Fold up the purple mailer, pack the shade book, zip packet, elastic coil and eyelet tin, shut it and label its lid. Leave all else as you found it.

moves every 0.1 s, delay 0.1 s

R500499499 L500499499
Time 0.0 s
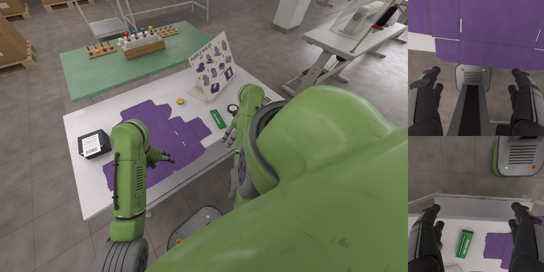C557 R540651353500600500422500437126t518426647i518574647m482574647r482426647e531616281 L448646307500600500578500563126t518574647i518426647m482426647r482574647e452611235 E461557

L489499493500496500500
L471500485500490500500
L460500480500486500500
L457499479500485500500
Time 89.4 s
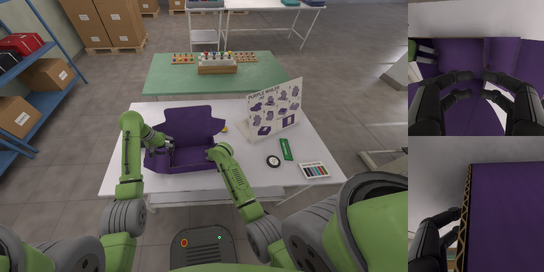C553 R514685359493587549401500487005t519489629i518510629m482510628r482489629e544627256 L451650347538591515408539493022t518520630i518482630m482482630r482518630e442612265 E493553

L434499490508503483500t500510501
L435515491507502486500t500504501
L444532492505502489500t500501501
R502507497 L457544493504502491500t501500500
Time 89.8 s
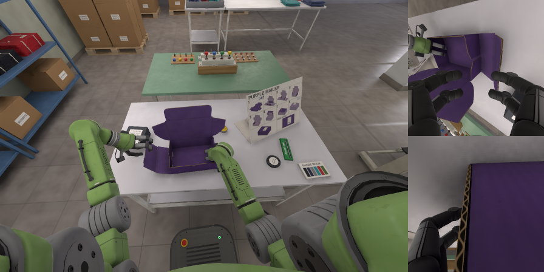C553 R514685359493587549401500487005t519489629i518510629m482510628r482489629e545627256 L428650344557579521419558501047t518532631i518469631m482469630r482531631e432612266 E493553

L479551496502501492500t500500499
L502549500499500493500
L524531503493501492500
L541511506488501491500
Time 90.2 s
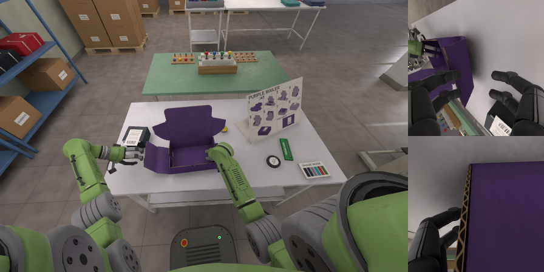C553 R514685359494587549401500487005t519489629i518510629m482510628r482489629e545627256 L418670343569569522428570504048t518532631i518468631m482468630r482532631e424618269 E493553

L555502509488500494500
L561500509491500496500
L552498506495500496500
L537495504499500496500
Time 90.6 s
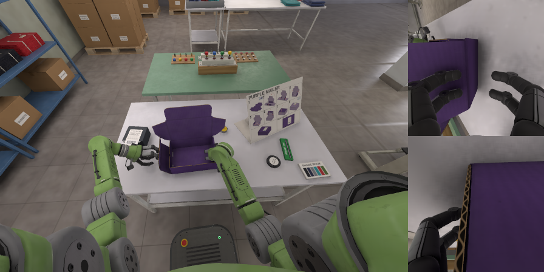C553 R514685359494587549401500487005t519489629i518510629m482510628r482489629e545627256 L439673346576564510436577494048t518532631i518468631m482468630r482532631e429618273 E493553

L528493503500500495500
L524492503501500495500m500499501
L515494502
L506498500500500499500i500499501
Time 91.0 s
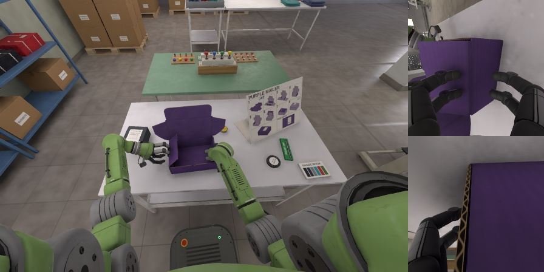C553 R514685359494587549401500487005t519489629i518510629m482510628r482489629e545627256 L453670348580559510441581493048t518532631i518469630m482469630r482532631e434619272 E493553

hold
hold
L506498500m500499501
L512496501500500501500i500499500
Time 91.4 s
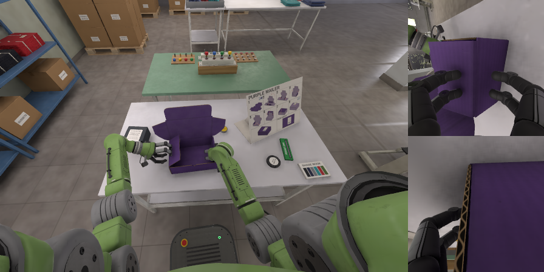C553 R514685359494587549401500487005t519489629i518510629m482510628r482489629e545627256 L454669348581558510442581493048t518532631i518468631m482468631r482532631e434619272 E493553

L513498501499500507500
L510502500498500514500
L507505500498500518500
L506507500498500520500
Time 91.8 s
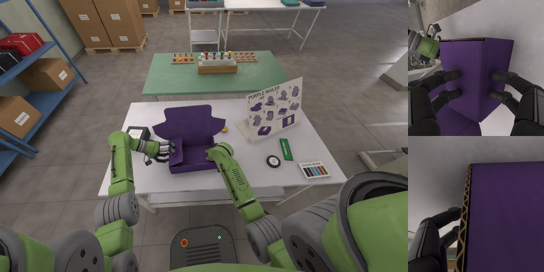C553 R514685359494587549401500487005t519489629i518510629m482510628r482489629e545627256 L458669348574566509434575492049t518532631i518467631m482468631r482532630e437619270 E493553

L506509500497500522500i500501500
L505510500497500523500
L505511500497500523500
L504511500497500524500
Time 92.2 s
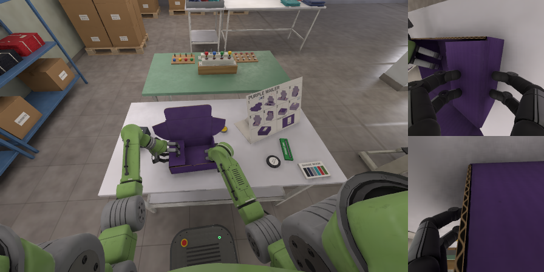C553 R514685359494587549401500487005t519489629i518510629m482510628r482489629e545627256 L459673348550586506414551489049t518533631i518468631m482467631r482532630e443619269 E493553

L503512500497500523500
L502513500497500521500
L502511500498500518500m500501499
L501510500500500515500t500497500m500503499
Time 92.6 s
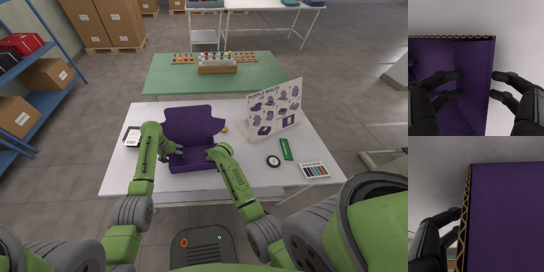C553 R514685359493587549401500487005t519489629i518510629m482510628r482489629e545627256 L459679348516599501402516488049t518533631i518468631m482467631r482532630e449619271 E493553

L499509500505500512500t500496500i500507499m500507499r500494499
L498508500510500510500i500507498m500506499
L497506500515500507500t500497499m500505498r500494498
L497504501518500504500t500494498i500507498m500506498r500492498
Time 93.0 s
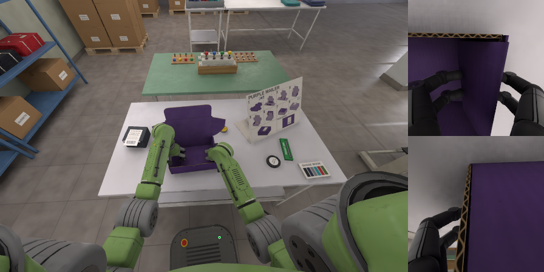C553 R514685359493587549401500487005t519489629i518510629m482510628r482489629e545627256 L458682349501600508401502488042t518530631i518471630m482472630r482529630e451622267 E493553

L497504501519500502500i500507499m500506498r500492498
L496504501519500502500t500495499i500507499m500506499r500492499
L496504501518500502500t500496500i500508499m500505499r500492499
L496503501516500502500t500496499i500509498m500505499r500492498
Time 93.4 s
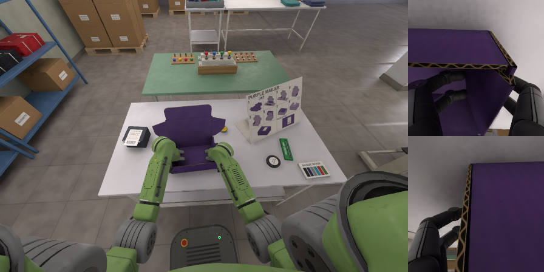C553 R514685359493587549401500487005t519489629i518510629m482510628r482489629e544627256 L456684350496594534401500488032t518524629i518476628m482479628r482523629e450628253 E493553

L496502500511500502500t500496499i500509498m500505499r500493498
L496501500506500501500i500509498m500504499r500493498
L496499500t500497499i500509497m500504498r500494497
L495498500i500510497r500494497
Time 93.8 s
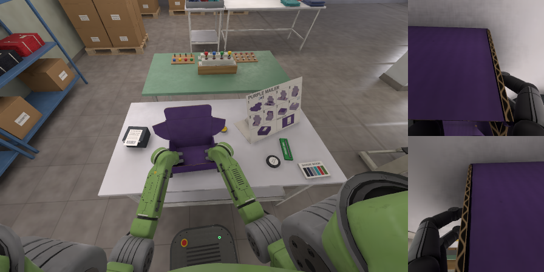C553 R514685359494587549401500488005t519489629i518510629m482510628r482489629e544627256 L455684351494587549401501488025t518520628i518478628m482483627r482518628e449631244 E493553

Lt500498499i500510496m500505498r500494497e499505498
Rr500506497 L496498500i500511495
Rt500502500 Lt500498499m500506497r500494497
L497499499i500511495m500507497
